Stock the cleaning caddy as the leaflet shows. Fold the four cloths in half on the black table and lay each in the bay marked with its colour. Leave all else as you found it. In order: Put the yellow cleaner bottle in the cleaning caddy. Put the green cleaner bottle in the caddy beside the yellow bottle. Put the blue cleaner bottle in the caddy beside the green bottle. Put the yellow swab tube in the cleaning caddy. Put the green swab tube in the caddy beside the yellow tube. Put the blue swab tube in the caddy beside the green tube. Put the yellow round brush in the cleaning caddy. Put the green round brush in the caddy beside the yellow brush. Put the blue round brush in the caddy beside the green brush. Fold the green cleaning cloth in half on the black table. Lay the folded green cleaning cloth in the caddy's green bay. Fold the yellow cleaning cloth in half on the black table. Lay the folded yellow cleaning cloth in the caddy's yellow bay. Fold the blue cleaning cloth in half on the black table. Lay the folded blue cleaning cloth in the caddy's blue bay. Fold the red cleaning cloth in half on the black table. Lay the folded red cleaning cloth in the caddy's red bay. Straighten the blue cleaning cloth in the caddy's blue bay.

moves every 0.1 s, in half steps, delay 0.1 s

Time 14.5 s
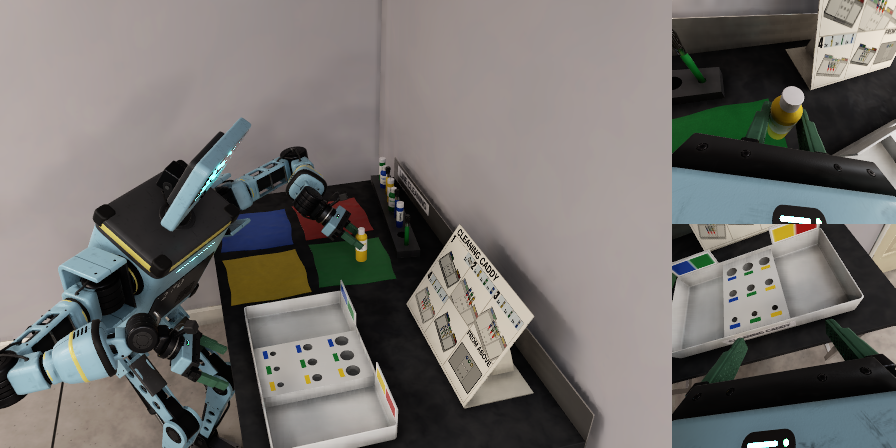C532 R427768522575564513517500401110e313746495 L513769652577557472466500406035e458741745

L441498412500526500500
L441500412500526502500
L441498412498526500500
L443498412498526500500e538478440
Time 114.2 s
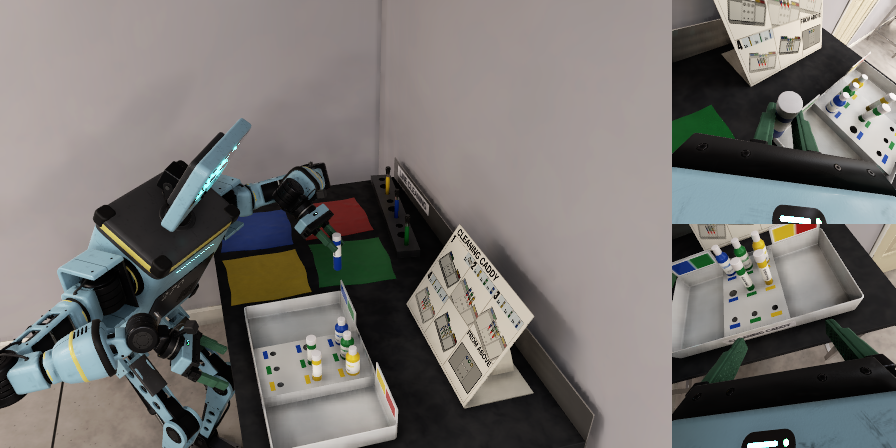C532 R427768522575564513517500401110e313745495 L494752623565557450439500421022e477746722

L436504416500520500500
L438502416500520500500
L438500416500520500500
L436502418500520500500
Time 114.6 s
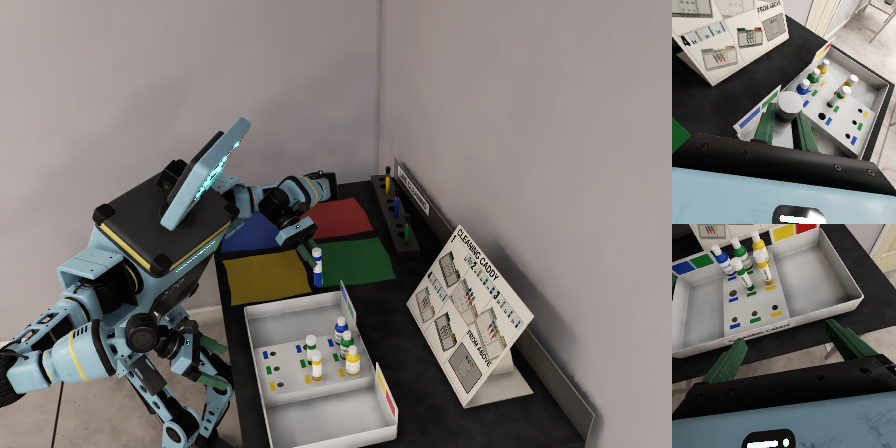C532 R427768522575564513517500401110e313745495 L480753604557557441428500431022e484744702

L438504418498520500500
L450508420498518500500
L466516424500514500500
L492530430500510500500
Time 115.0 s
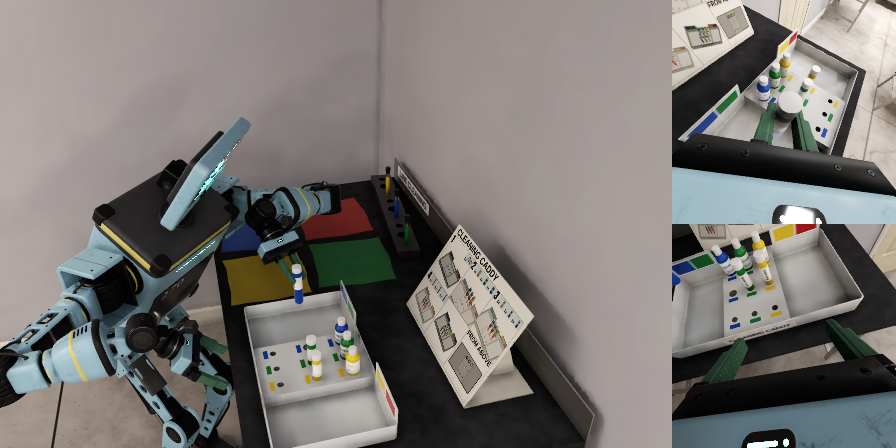C532 R427768522575564513517500401110e313745495 L467754586548557433419500442022e486744682

L516540434
L530546440
L534546446
L528544458500500500500
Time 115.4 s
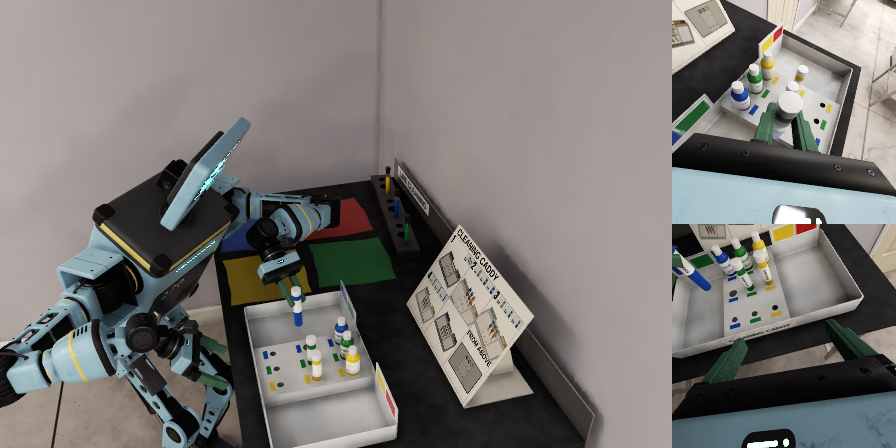C532 R427768522575564513517500401110e313745495 L468762571545557431416500446022e485749672

L520538472
L512522486
L506506496
hold
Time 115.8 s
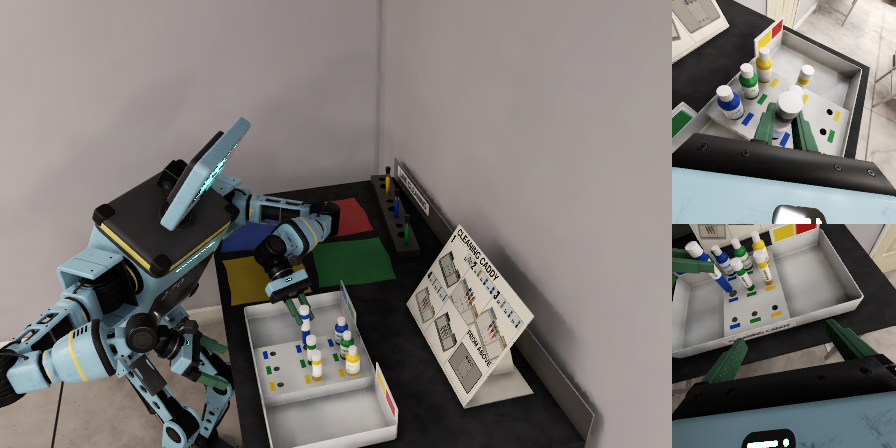C532 R427768522575564513517500401110e313745495 L473769564545557431416500446022e484754669

L500500502
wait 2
L502506498
L504510494
hold
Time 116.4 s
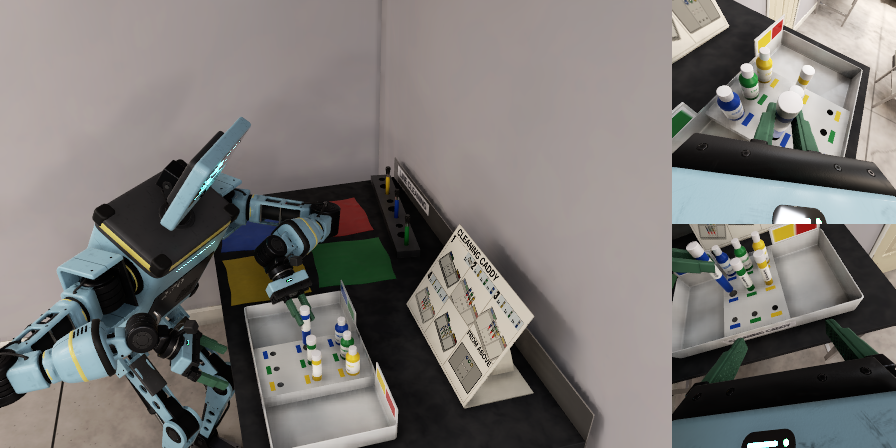C532 R427768522575564513517500401110e312745495 L473770564545557431416500446022e484754670

L500502498
L500500500
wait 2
L500502502
L500504504
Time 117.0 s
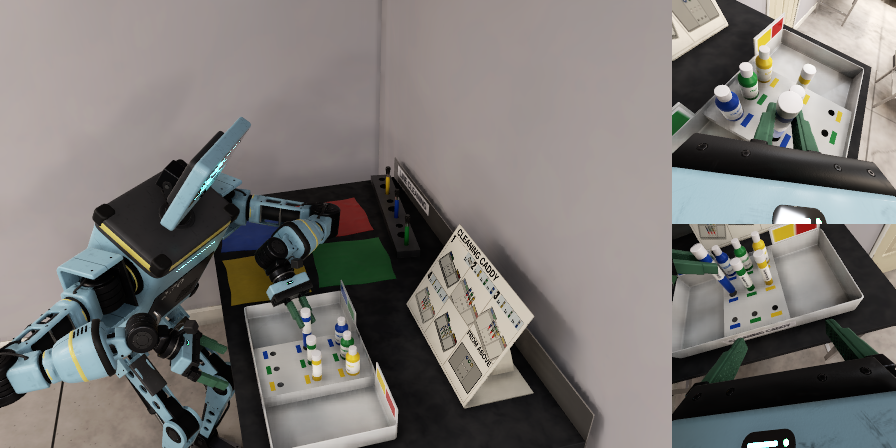C532 R427768522575564513517500401110e312745495 L474771564545557431416500446022e484754669

L500508504
L500510504
L498508504
L498506502
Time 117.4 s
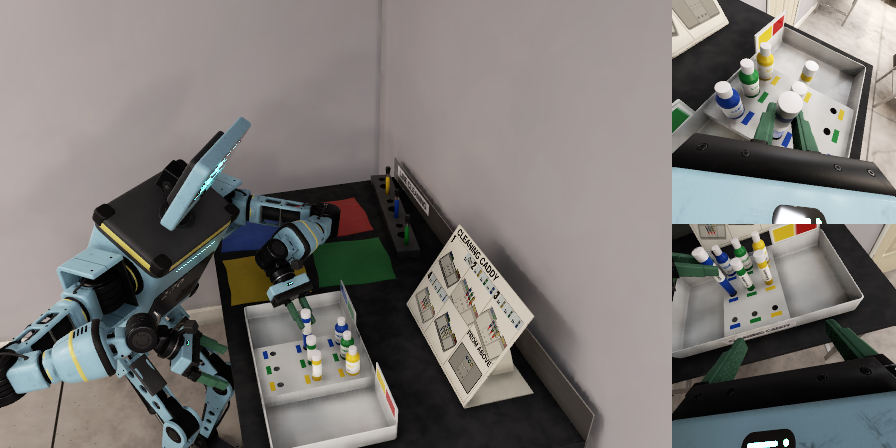C532 R427768522575564513517500401110e312745495 L473773565545557431416500446022e484755670

hold
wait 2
L502500500
L502502500
L500508500
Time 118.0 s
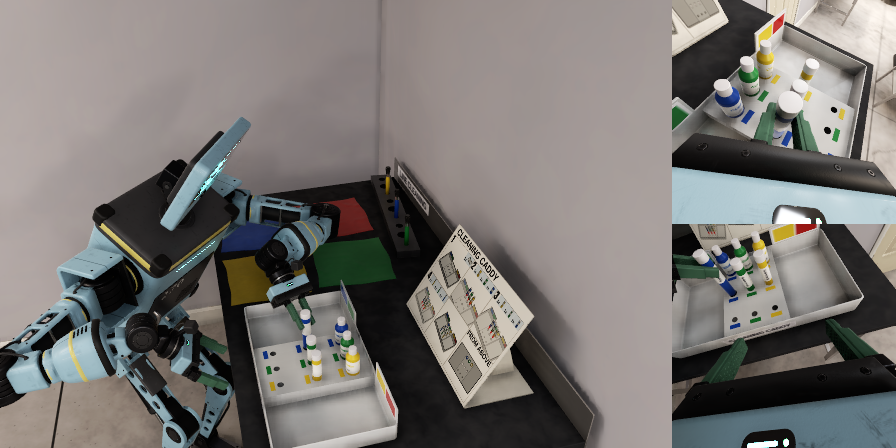C532 R427768522575564513517500401110e312745495 L473773565545557431416500446022e484756670

L500512498
L500514498
L500516500
L500520500
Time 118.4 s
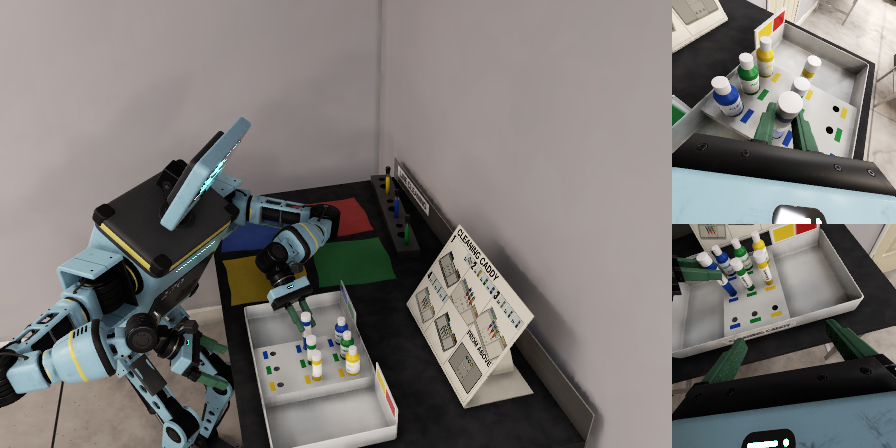C532 R427768522575564513517500401110e312745495 L473776564545557431416500446022e484757670

L500524500
L500524500
L500522500
L500516500
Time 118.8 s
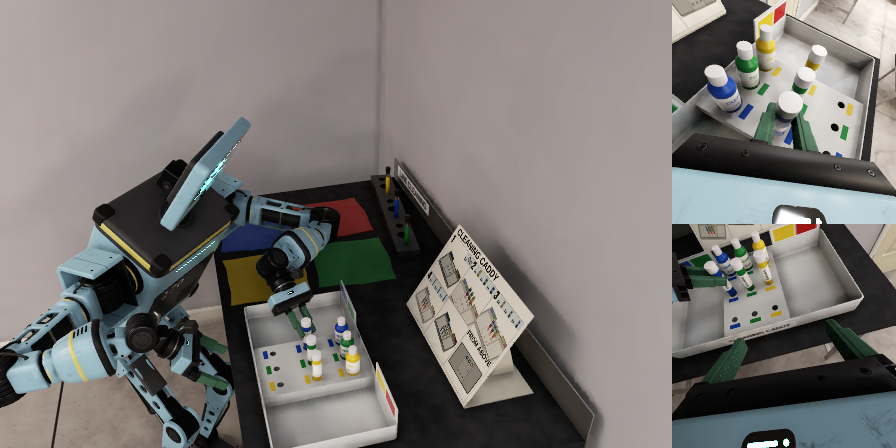C532 R427768522575564513517500401110e312745495 L473780565545557431416500446022e484760671

L500512502
L500508502
L500508500
hold
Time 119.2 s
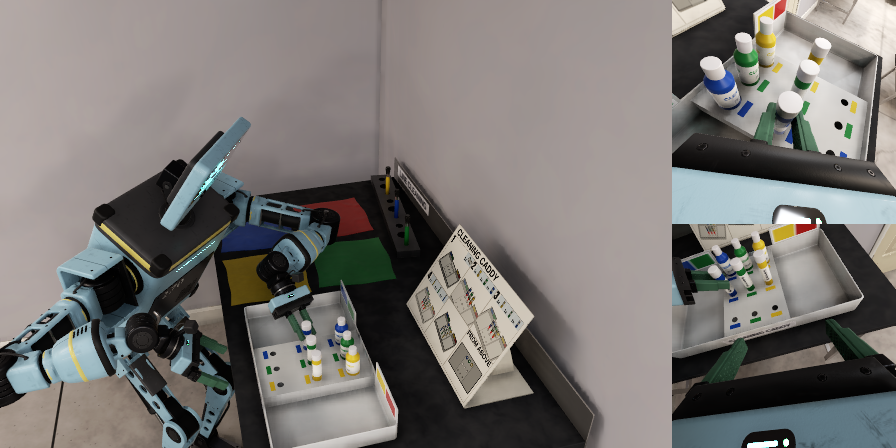C532 R427768522575564513517500401110e312745495 L473783565545557431416500446022e484762672

hold
L500508500502500500512
hold
hold
hold
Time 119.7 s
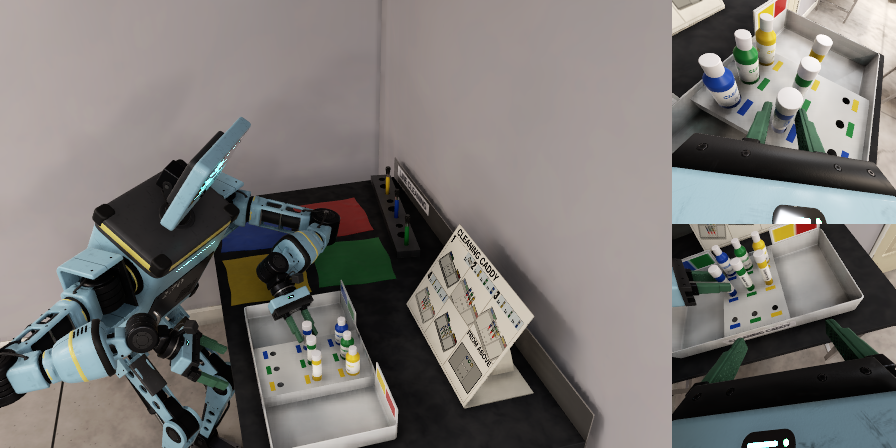C532 R427768522575564513517500401110e312745495 L473784565545557431416500446034e484762672

hold
hold
L498494502
L496488506
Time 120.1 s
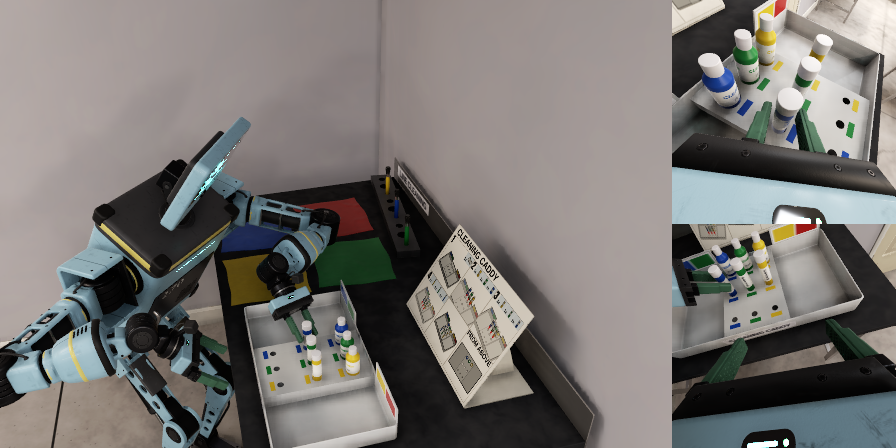C532 R427768522575564513517500401110e312745495 L473784565545557431416501446034e484762671

L492482514
L488474520
L482464526
L480456532
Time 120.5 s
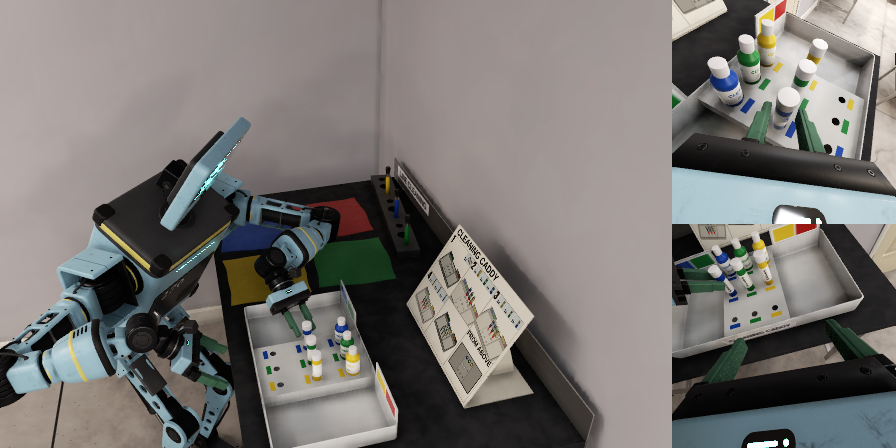C532 R427768522575564513517500401110e312745495 L472780567545557431416500446034e484760673

L480450540
L486448546500498500500
L510458550500494502500
L538470552500490502500
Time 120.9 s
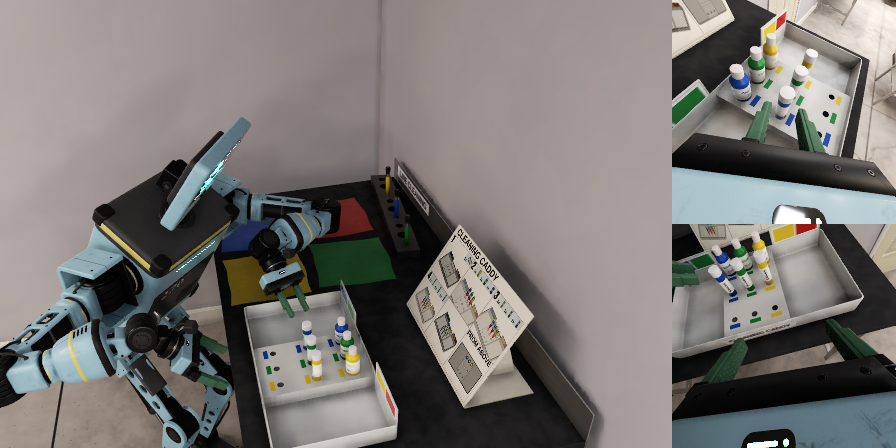C532 R427768522576564513517500401110e312745495 L468769576545557431416501445034e485754677

L566482554500486500500
L584490554500484500500
L590494553500484500500
L588494555500484500500
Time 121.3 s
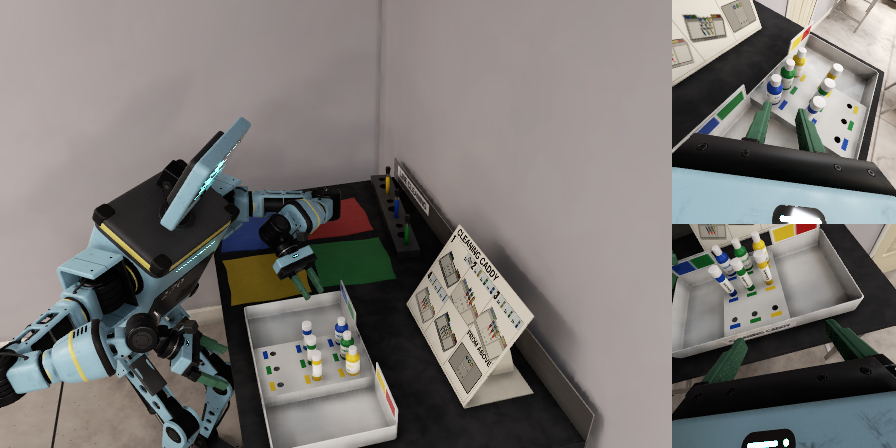C532 R427768522576564513517500401110e312745495 L481764588551557436422500437034e485751691

L578496564500482502500
L568496574500480500500
L556496584500478500500
L547498592502478500497
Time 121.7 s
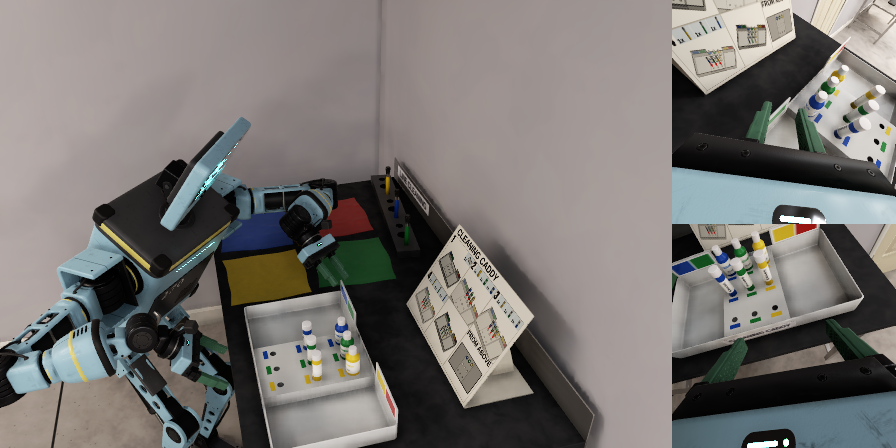C532 R427768522576564513517500401110e312745495 L498763602559557443431499427034e482751707

L543500596502478500500
L541502598500476500500
L539502598500476500500
L539500598500476500497
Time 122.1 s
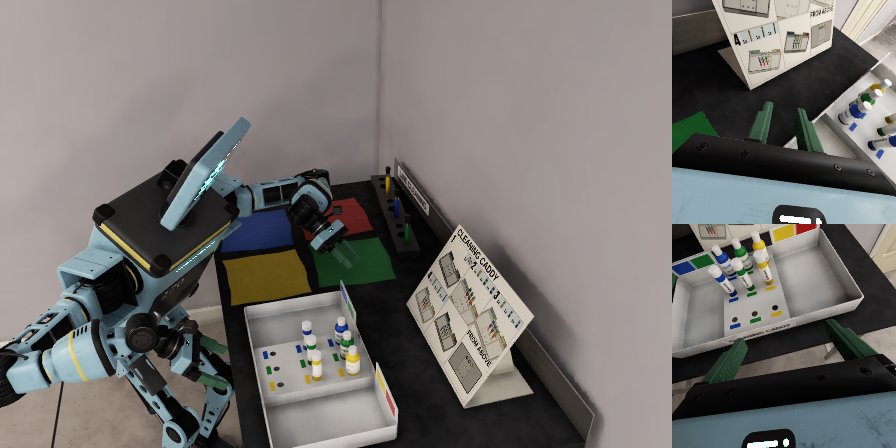C532 R427768522576564513517500401110e312745495 L508763623568558455445500417031e476751723

L541500598500476500500
L539500600500478500500
L537500600500478500500
L531500600500478500500
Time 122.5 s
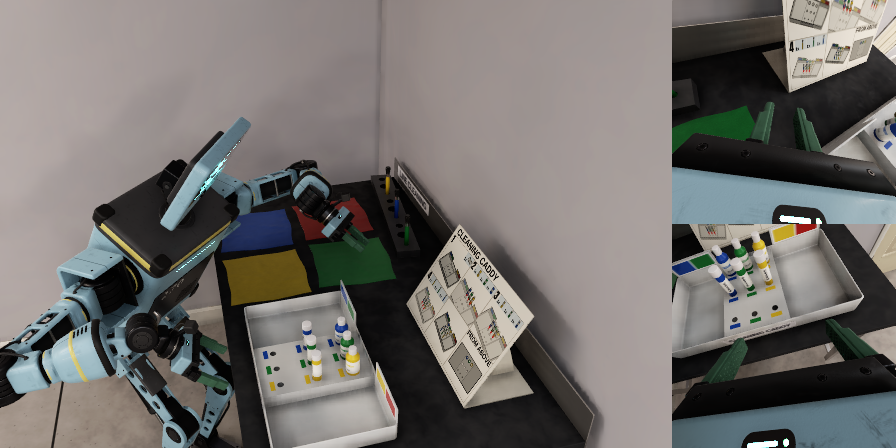C532 R427768522576564513517500401110e312745495 L516763645575557467460499408028e465749738

L523504600502480500500
L515506602502482500500
L507506604500482500500
L503506604500482500500e424484550
